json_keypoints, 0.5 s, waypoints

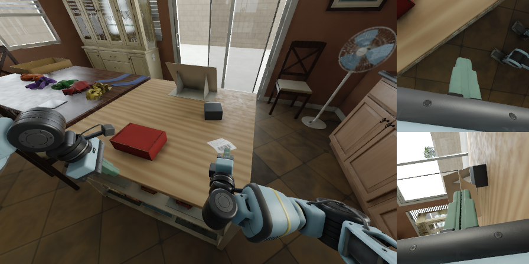R 514 -105 182, 95 -27 -14, -17 -6 -98, 0. L 431 267 185, 12 -23 -96, -92 -39 -2, 0. Base. Head 0 42. Camera 204 -1 559, 74 0 -67, 0 -100 0
{"right": {"points": [399.8, -72.8, 198.8, 515.6, -104.8, 191.6, 512.3, -106.1, 171.9]}, "left": {"points": [415.9, 295.0, 301.1, 421.5, 263.2, 185.1, 439.9, 271.0, 185.6]}, "base": [0.0, 0.0, 0.000], "head": [0.001, 0.733]}

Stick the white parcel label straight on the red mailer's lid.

{"right": {"points": [399.8, -72.2, 198.8, 515.7, -104.3, 191.6, 512.4, -105.6, 171.9]}, "left": {"points": [415.7, 295.8, 300.9, 421.3, 263.8, 184.9, 439.7, 271.7, 185.4]}, "base": [5.1, 83.6, -0.082], "head": [-0.001, 0.734]}
